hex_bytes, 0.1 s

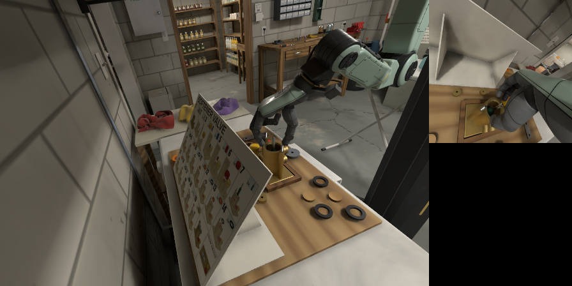R 135 329 486, -1 100 0, -96 -1 29, 47, tips 19 23 149, 31 89 150, 8 89 150, -14 48 79. Base. Camera 476, -7 55 83, 99 13 0

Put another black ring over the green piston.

82C7C0714800800800978800800800800800800800800800800800800800800800
